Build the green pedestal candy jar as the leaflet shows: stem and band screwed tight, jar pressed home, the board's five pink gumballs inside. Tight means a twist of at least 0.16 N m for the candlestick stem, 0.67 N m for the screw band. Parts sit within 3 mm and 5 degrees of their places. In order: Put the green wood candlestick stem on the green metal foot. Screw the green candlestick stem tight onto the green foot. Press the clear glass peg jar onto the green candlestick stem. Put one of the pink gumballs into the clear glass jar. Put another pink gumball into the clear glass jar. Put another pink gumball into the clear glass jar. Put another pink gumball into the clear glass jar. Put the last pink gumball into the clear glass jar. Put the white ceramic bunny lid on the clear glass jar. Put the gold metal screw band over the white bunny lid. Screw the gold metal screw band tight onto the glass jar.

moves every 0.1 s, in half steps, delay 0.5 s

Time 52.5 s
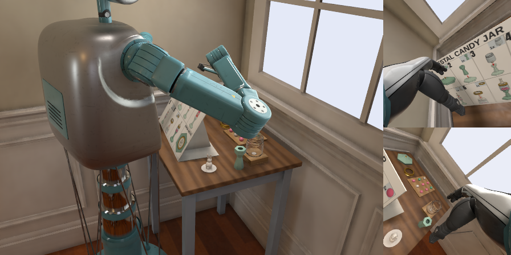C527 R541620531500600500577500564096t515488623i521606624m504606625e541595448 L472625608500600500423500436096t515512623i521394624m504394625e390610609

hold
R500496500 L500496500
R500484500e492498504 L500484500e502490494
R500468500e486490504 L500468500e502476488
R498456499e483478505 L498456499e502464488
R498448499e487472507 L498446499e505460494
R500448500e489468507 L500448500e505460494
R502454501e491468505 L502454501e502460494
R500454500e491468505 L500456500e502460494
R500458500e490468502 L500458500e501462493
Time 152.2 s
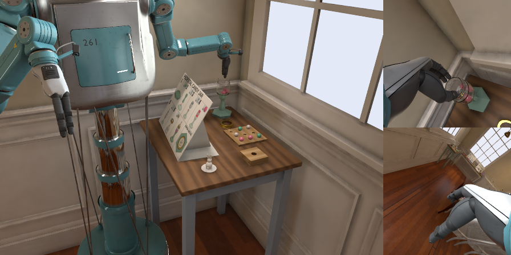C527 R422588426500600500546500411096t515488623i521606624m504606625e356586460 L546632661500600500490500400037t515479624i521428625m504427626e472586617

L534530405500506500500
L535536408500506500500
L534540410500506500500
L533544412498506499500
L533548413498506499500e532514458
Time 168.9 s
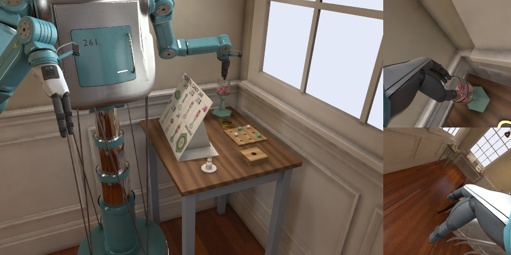C527 R422588426500600500546500411096t515488623i521606624m504606625e356586460 L546634663500600500491500400036t515478624i521428625m504428625e472586618

L551486400499522502500e534506486
L547488398499522502500e536508482
L543488396500522500500e537510480
L536490393498522499500e533510479
L528492391498522499500
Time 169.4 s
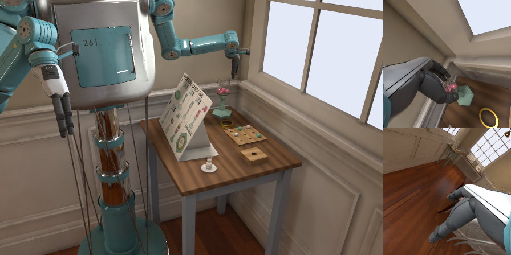C527 R422588426500600500546500411096t515488623i521606624m504606625e356586460 L555628647501600500477500403046t515483624i521423625m504423625e476587617

L520494389500522500500
L512494387500522500500
L500498388497522501500e520512474
L492502388497522501500e514510476
L479506391500522500500e509514473
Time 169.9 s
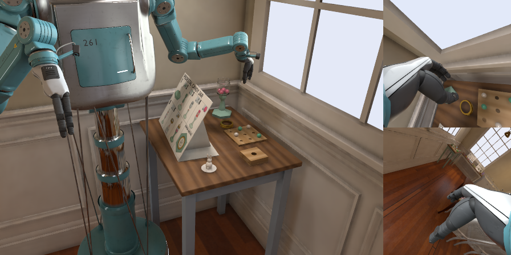C527 R422588426500600500546500411096t515488623i521606624m504606625e356586460 L567625619500600500458500409046t515484624i521423625m504423625e486589612

L469508393500522500500e501516471
L457512395497522501500e493516474
L449516401497522501500
L441522408499522502500
L435524411499522502500
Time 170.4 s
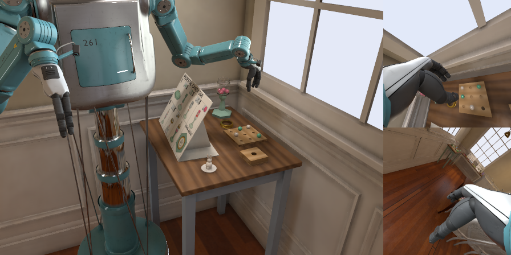C527 R422588426500600500546500411096t515488623i521606624m504606625e356586460 L569624589500600500440500420046t515484624i521423625m504423625e491592604

L431528416499522502500e476516481
L428534421500520500500e473512486
L425540426500520500500e467512486
L423546430497522501500e464512486
L424556437497522501500e462512490
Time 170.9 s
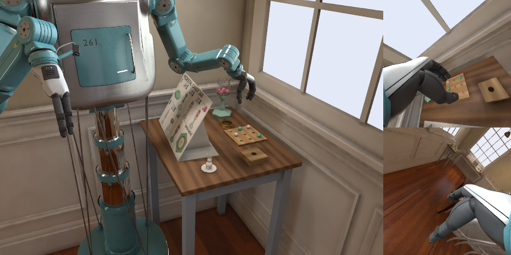C527 R422588426500600500546500411096t515488623i521606624m504606625e356586460 L555628560500600500424501435046t515484624i521423625m504423625e489597597

L428564443499522502500e465508489
L434574449499522502500e471506492
L444584456500522500500
L459588470500520500500
L474582480497518501500
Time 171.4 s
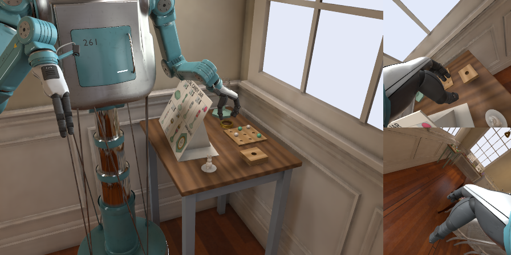C527 R422588426500600500546500411096t515488623i521606624m504606625e356586460 L535639539501600500413501452046t515484624i521423625m504423625e481601593

L487564491497514501500
L495544497500508500500
L498522499500504500500
hold
hold
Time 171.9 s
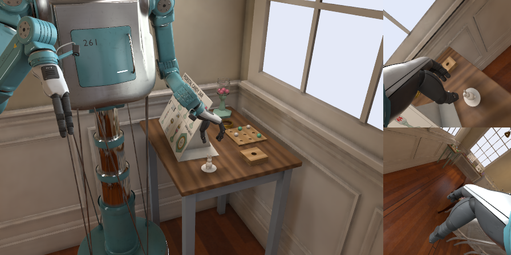C527 R422588426500600500546500411096t515488623i521606624m504606625e356586460 L521660528500600501405501469046t515484624i521423625m504423625e474603590

hold
hold
hold
hold
L502512501
L502528501t500499500
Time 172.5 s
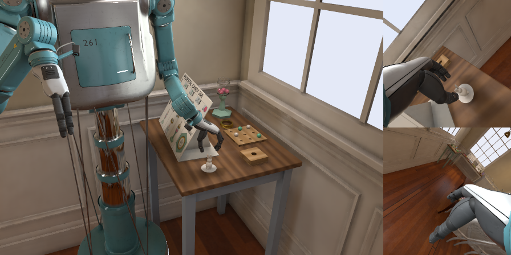C527 R422588426500600500546500411096t515488623i521606624m504606625e356586460 L519668527500600500403500475046t515484624i521423625m504423625e473603589

L500546500i500501500m500501500e513502491
L498556499t500498500i500502500m500503500e520502488
L502558501t500496500m500501500
L500554500t500498500i500502500m500502500
L498542499t500497500i500502500e508504484
L500528500t500493499i500505499m500503499e513500491
L502514501t500496500i500504500m500505500e511500496
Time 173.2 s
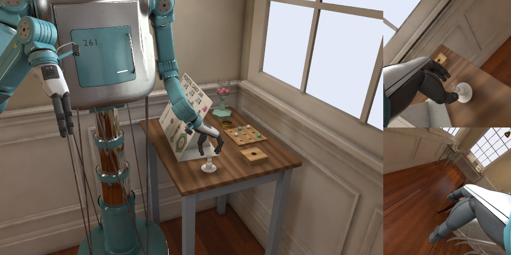C527 R422588426500600500546500411096t515488623i521606624m504606625e356586460 L519673527500600500403500475045t515483624i521423625m504423625e474603588

L500506500t500496500i500505500m500510500
Lt500497501m500504501
Lt500497500i500504500m500505500
L500500500t500496500i500504500m500503500
Lt500496500i500504500
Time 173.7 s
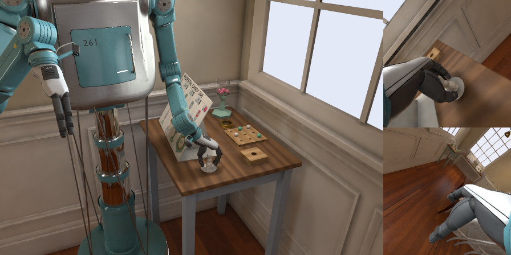C527 R422588426500600500546500411096t515488623i521606624m504606625e356586460 L519686527500600500403500475038t515479624i521427625m504426625e477604584

Lt500494498i500502499m500502499
Lt501488497i500504499m500503499
Lt501484495i499507498m500505498
hold
L500498500t500488497m500506498
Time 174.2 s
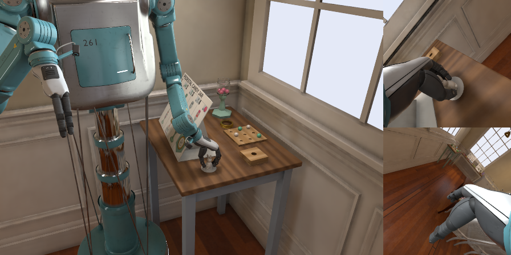C527 R422588426500600500546500411096t515488623i521606624m504606625e356586460 L519687527500600500403500475026t515474625i521433625m504433626e478604584

L500478500t500491498i500506498
L500454500
L500426500
L502404501t500489497
L502392501t500487497i500506499e507488530
